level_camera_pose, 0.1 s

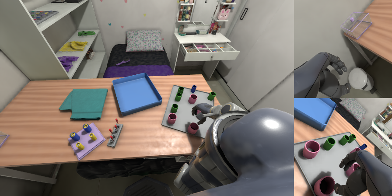R 282 558 341, -1 100 0, -13 0 99, 42, tips 15 18 124, 24 75 125, 7 75 125, -10 40 66, -21 39 60. L -580 498 -18, 0 100 0, 98 0 -19, 29, tips 14 -25 124, 24 -69 125, 6 -69 125, -10 -40 66, -21 -39 60. Base. Head -26 49. Camera 664, 0 75 66, 100 0 0
R570639335499600500487500599042t500500500i500500500m500500500r500500500l500500500 L355625245500600500598500481029t500500500i500500500m500500500r500500500l500500500 B500500500 E500500

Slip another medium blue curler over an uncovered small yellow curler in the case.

R582640330499600499497501600042 L355624245500600500598500481029
